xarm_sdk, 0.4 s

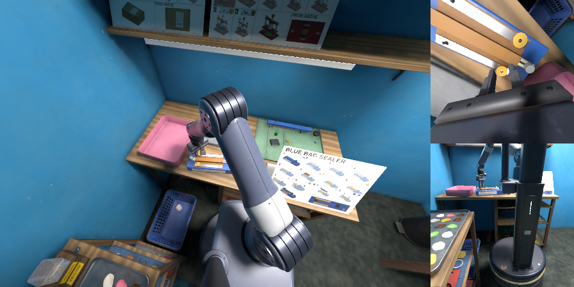R 403 365 867, 0 0 -100, -81 59 0, 30. Base. Head 14 56. Camera 10 172 1605, 54 13 -83, 24 -97 0
arm.set_servo_cartesian([403.2, 365.4, 867.4, -179.9, 0.1, -126.1])
arm.set_gripper_position(233)
base.move(0.0, 0.0, 0.0)
head.move(14.1, 56.0)

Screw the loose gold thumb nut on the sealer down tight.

arm.set_servo_cartesian([403.4, 365.7, 866.6, -179.6, 0.2, -70.0])
base.move(-0.2, 0.0, 0.0)
